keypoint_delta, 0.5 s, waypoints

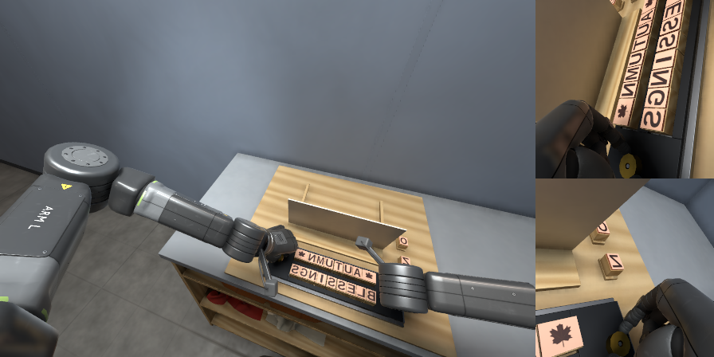R 319 585 209, 0 100 0, 91 0 42, 12, tips 16 28 124, 15 66 125, 7 44 66, -10 40 58, -22 39 53. L 34 584 309, -10 98 18, -91 -1 -42, 12, tips 15 -28 124, 15 -66 125, 7 -44 65, -10 -40 58, -22 -41 53. Base. Head 7 42. Camera 1488, 0 67 74, 100 0 0

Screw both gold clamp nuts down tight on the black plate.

R502501500529500476470501522t498498500i500502500m500500501r499501499l500500500 L516500525502501432443500478t500503500i500499500m500501505r500501503l501501504 B500500500
